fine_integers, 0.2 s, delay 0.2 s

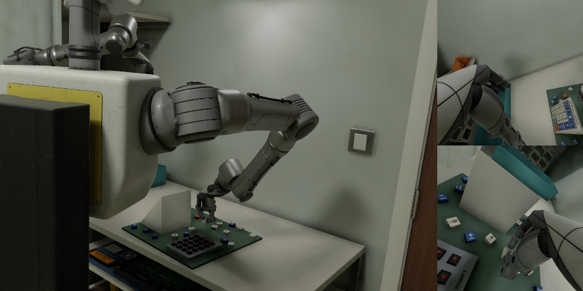R 646 -80 54, 1 -1 -100, 53 85 0, 4, tips 17 36 122, 18 66 124, 7 47 71, -11 45 62. L 591 159 493, 0 0 -100, -100 0 0, 104, tips 9 10 133, 25 -112 135, 6 -113 135, -11 -113 131. Base. Camera -667 -537 621, 93 30 -20, 32 -94 7
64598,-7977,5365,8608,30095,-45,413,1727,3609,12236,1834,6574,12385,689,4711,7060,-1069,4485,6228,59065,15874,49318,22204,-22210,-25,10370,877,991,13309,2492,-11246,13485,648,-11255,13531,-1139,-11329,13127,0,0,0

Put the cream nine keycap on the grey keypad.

59176,-10919,6680,-2805,31267,-55,0,1718,4125,12086,1950,6133,12219,688,4788,6935,-1069,4627,6187,59071,15882,49318,22218,-22218,-35,10370,877,990,13309,2492,-11246,13485,648,-11255,13531,-1139,-11329,13127,1,-3,-2
